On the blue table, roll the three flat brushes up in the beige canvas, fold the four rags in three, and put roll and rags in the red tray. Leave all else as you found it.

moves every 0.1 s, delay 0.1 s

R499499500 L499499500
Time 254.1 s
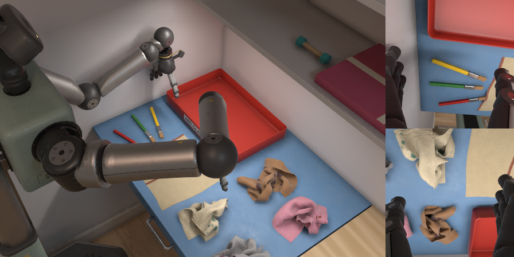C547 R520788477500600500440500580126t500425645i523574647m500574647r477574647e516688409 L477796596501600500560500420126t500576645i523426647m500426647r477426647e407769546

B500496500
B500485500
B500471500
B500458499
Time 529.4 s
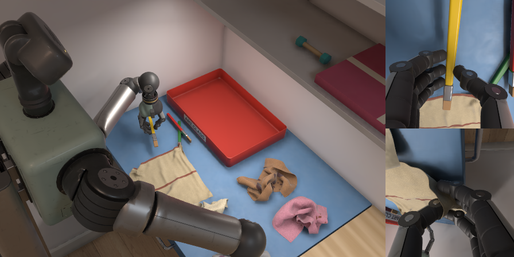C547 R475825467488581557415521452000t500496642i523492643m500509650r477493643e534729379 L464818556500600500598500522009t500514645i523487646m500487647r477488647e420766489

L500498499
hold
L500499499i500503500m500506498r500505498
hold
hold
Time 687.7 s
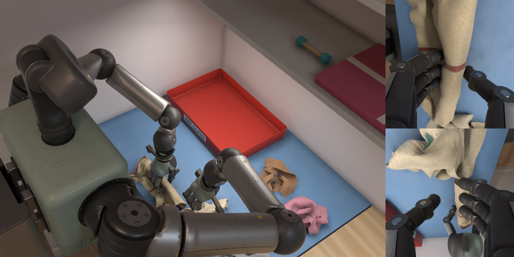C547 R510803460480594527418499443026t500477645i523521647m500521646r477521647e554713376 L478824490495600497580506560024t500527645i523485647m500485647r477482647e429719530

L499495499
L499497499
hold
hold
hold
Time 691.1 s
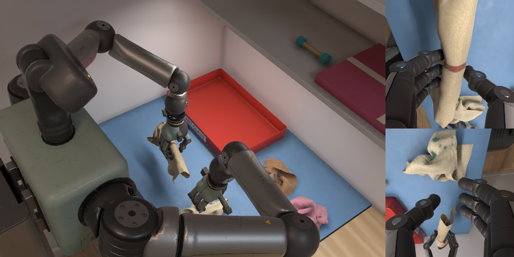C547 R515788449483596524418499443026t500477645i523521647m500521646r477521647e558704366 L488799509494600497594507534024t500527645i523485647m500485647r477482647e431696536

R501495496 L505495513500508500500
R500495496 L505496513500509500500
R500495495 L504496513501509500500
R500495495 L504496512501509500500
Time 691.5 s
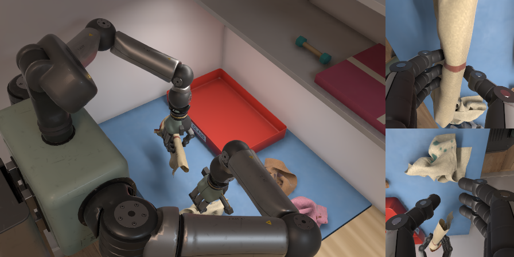C547 R516786447483596523418499443026t500477645i523521647m500521646r477521647e558702366 L491798516493600498597507521024t500527645i523485647m500485647r477482647e432694536

R501496496499500500500 L504496512500508500500
R501496496499500499500 L505496513500509499500
R501495496 L505496513500509499500
R500495496 L504496513500509500500
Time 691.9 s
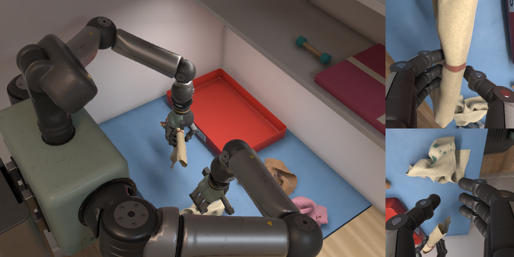C547 R517784446484596522418499443026t500477645i523521647m500521646r477521647e558701365 L493796522494600499599506508024t500527645i523486647m500485647r477482647e432693535

R500496496 L504496512500509500500
R500496496499500500500 L504497512501509500500
R500496496 L504497512501509500500
R500496496 L504497512500508500500
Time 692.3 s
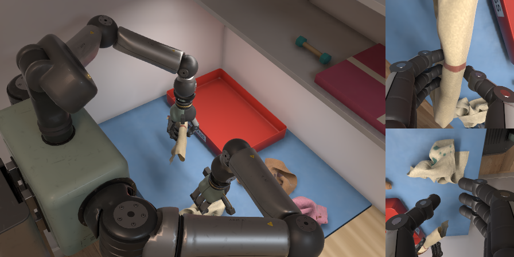C547 R517783444484596521418499443026t500477645i523521647m500521646r477521647e559700364 L495796527493600500600507495024t500527645i523486647m500485647r477482647e434691535

R500496496 L504497513500508500500
R500497496499500499500 L504497512500509500500
R500497496 L503497512500509500500
R500497496 L503498513500509500500
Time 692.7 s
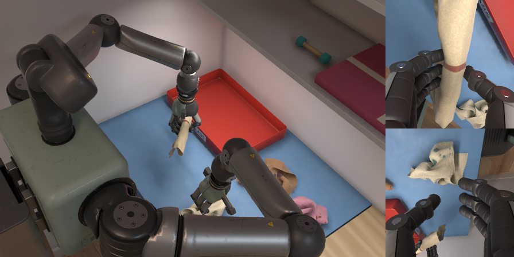C547 R517782443485597520418499443026t500477645i523521647m500521646r477521647e559699363 L497795533493600501598507482024t500527645i523486647m500485647r477482647e435690534

R500496496 L504498513501509499500
R500497496 L504498512501509499500
R500497496 L503498512500509500500
R500497496499500499500 L503498512500509500500
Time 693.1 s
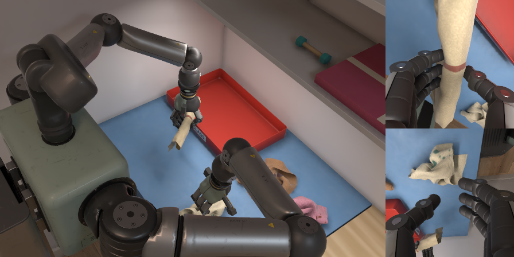C547 R518781442485597520418499443026t500477645i523521647m500521646r477521647e559698362 L498795539494600502595506468024t500527645i523486647m500485647r477482647e437689534

R500497497 L504498512500508500500
R499498497 L504499512500509500500
R500498496 L503499512501509500500
R500498496499500499500 L503499512501509500500
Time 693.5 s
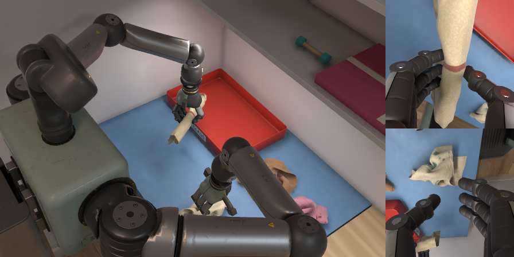C547 R518780441486597519418499443026t500477645i523521647m500521646r477521647e559698362 L500795545494600503589507456024t500526645i523486647m500485647r477482647e439689533

R499498496 L504498512500509500500
R499498496 L504498512500509500500
R500497496 L503499512500508499500
R500497497e500494502 L503499512500508499500
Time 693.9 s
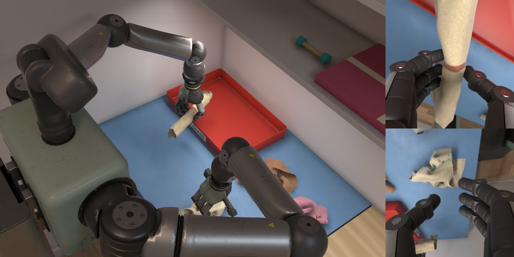C547 R518779439487597518418499443026t500477645i523521647m500521646r477521647e559697361 L502795551495600503583506444024t500526645i523486647m500485647r477482647e442689532

R500498497499500499500e501491503 L502499513501509500500
R499498497e501491503 L503499512501509500500
R499498496e501491500 L504498512500509500500
R500498496 L503498512500509500500
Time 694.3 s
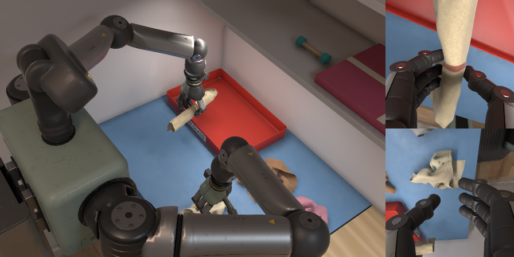C547 R518779438488598517418500443026t500477645i523521647m500521646r477521647e560693362 L504795557495600504575506434024t500526645i523486647m500485647r477482647e445689530

R500498496499500500500 L503498512501509500500
R499498496 L502499512500509500500
R499498497 L503499512500509500500
R499498497500500499500 L503499512501509500500
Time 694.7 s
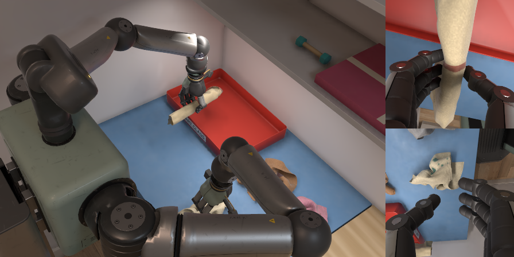C547 R519778437487598516418499443026t500477645i523521647m500521646r477521647e560692361 L505795563495600504565506424024t500526645i523486647m500485647r477482647e449690528

R500499496499500499500 L503498511501508499500
L502498508500507499500
R499499498 L500498506500505500500
L499499503
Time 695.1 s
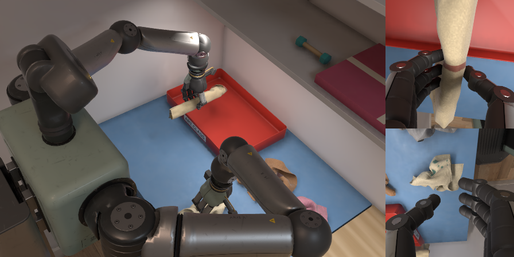C547 R519778436488598515418499443026t500477645i523521647m500521646r477521647e560692361 L507794567496600505556506418024t500526645i523486647m500485647r477482647e451691526

hold
L499499498
hold
hold
hold
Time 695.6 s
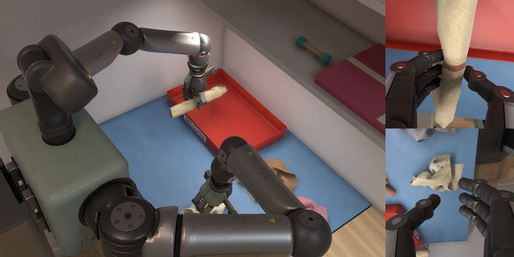C547 R519778436488598516418499443026t500477645i523521647m500521646r477521647e560692361 L507794568496600505556507418024t500526645i523486647m500485647r477482647e452691525

hold
hold
L497499498
hold
L497498499
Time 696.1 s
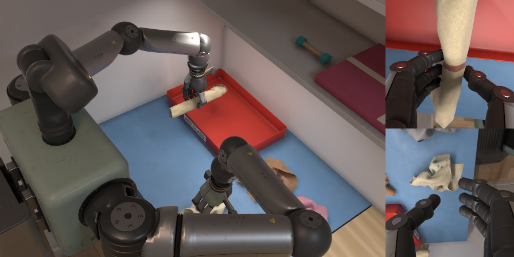C547 R519778436488598516418499443026t500477645i523521647m500521646r477521647e560692361 L507795567496600505556507418024t500526645i523486647m500485647r477482647e451691526

hold
hold
L499499498
hold
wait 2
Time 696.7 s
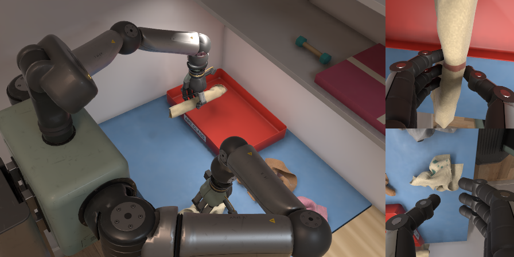C547 R519778436488598516418499443026t500477645i523521647m500521646r477521647e560692361 L507795567496600505556507418024t500526645i523486647m500485647r477482647e451691526

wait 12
B501500500
B503501500
B505502500
B506502500
B507502500
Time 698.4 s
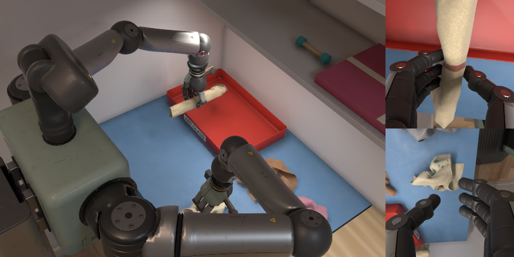C547 R520778437488598516418499443026t500477645i523521647m500521646r477521647e561692363 L507794569496600505556507418024t500526645i523486647m500485647r477482647e453691527

B508503500
R499499498 B508503500
B509503500
B510503500
